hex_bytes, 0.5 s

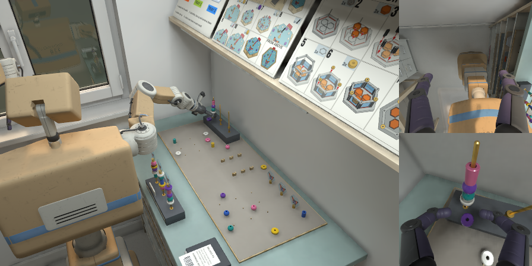R 12 922 1558, 55 66 51, 68 0 -74, 48, tips 0 -33 130, 0 32 131. L -734 681 1149, 0 100 0, 91 0 42, 126, tips 0 75 146, 0 -74 147. Base. Camera 1001, -3 56 83, 100 5 0

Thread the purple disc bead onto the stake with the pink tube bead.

74482F853800800800CC380088D80180076D801800800800800800800000800800800800800800800800800
